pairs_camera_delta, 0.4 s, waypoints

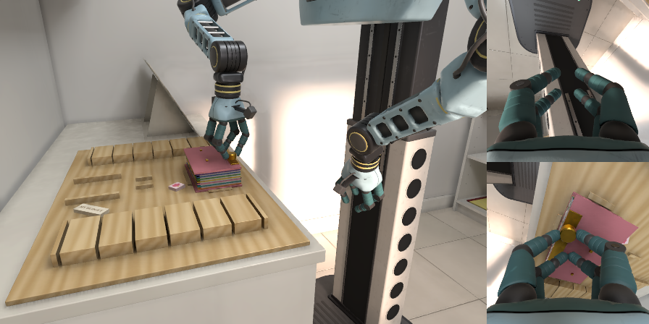R -41 -29 832, -3 92 40, -75 24 -62, 19, tips 19 -17 131, 19 18 131, -19 7 127, -19 -7 127. L 281 92 841, 13 67 73, -63 -51 58, 19, tips 19 18 131, 19 -18 131, -19 -18 131, -19 18 131. Base. Camera 1140, -2 -94 -34

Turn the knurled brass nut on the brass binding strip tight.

R: position x=+17 y=-2 z=+3 rotation rx=+1.2 ry=+57.5 rz=+21.0 grip=-16 thumb thumb_x=+0 thumb_y=+13 thumb_z=-5 index index_x=+0 index_y=-19 index_z=-8 middle middle_x=+0 middle_y=-8 middle_z=-3 ring ring_x=+0 ring_y=+8 ring_z=-3 | L: position x=+0 y=+0 z=+0 grip=+1 thumb thumb_x=+0 thumb_y=+0 thumb_z=+0 index index_x=+0 index_y=+0 index_z=+0 middle middle_x=+0 middle_y=+0 middle_z=+0 ring ring_x=+0 ring_y=+0 ring_z=-1 | base forward=+0 left=+0 turn_left=+0.0
